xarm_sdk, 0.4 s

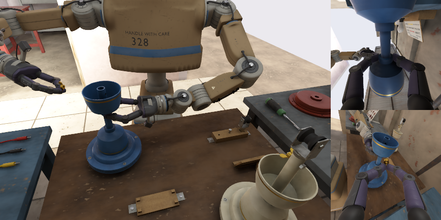R 419 -276 983, 30 89 -33, 93 -20 31, 0, tips 0 -6 146, 0 7 146. L 441 -143 919, 29 -96 7, 96 29 -1, 28, tips 0 22 145, 0 -22 146. Base. Camera 889 9 1263, -79 3 -61, 4 100 1
right.set_servo_cartesian([418.8, -276.5, 983.2, 136.8, -63.1, 117.7])
right.set_gripper_position(0)
right.move_thumb(0.0, -6.3, 145.6)
right.move_index(0.0, 7.2, 146.3)
left.set_servo_cartesian([441.5, -142.7, 919.5, -4.4, 86.1, -77.8])
left.set_gripper_position(186)
left.move_thumb(0.0, 21.8, 145.3)
left.move_index(0.0, -22.3, 145.6)
base.move(0.0, 0.0, 0.0)

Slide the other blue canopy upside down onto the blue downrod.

right.set_servo_cartesian([418.9, -276.4, 983.1, 136.8, -63.1, 117.7])
right.move_thumb(0.0, 3.5, 141.1)
right.move_index(0.0, -9.0, 138.2)
left.set_servo_cartesian([442.1, -143.6, 878.3, -5.7, 86.2, -78.9])
left.set_gripper_position(87)
left.move_thumb(0.0, -1.7, 135.5)
left.move_index(0.0, 9.9, 130.7)
